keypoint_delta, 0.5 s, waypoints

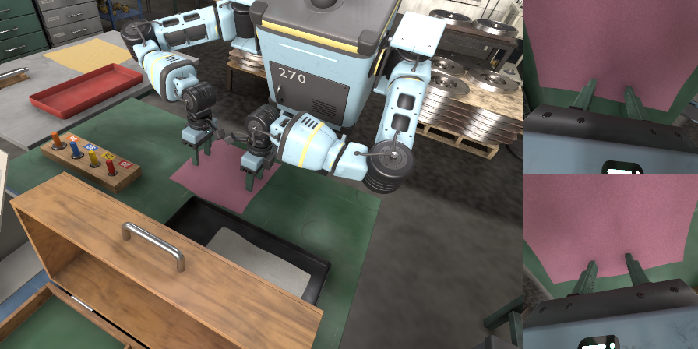R -124 618 728, 0 100 1, -48 1 -88, 51. L 45 619 636, -1 100 1, 47 0 88, 50. Base. Camera 634, 7 68 73, 99 -11 0

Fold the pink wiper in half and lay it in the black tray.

R500505501497501493502500502 L500505501498501494502500503 B499500500
